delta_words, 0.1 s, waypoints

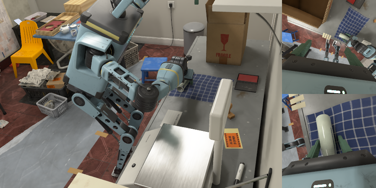R 149 904 1303, 22 86 46, 91 0 -43, 58. L 243 502 1483, 0 100 0, -24 0 -97, 110. Base. Camera 921, -7 59 80, 99 12 0

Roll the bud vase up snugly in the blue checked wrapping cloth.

R left 6 up 28 near 6 tipnear 7 tipleft 4 B500500500
